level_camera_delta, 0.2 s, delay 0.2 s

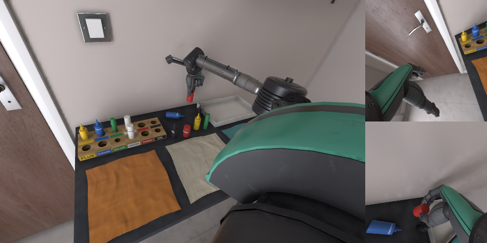R 72 395 718, 0 100 0, 27 0 96, 23, tips 15 28 125, 24 65 125, 6 66 126, -10 43 56, -22 42 51. L -359 331 128, 0 100 0, 77 0 -64, 96, tips 15 12 123, 21 -106 124, 4 -106 125, -13 -107 122, -28 -104 102. Base. Head -50 35. Camera 523, 5 63 77, 100 -8 0

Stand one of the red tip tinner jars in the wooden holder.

R452491465500488500485t500511497i500496499m500493497r500500500l501499500 L500500500
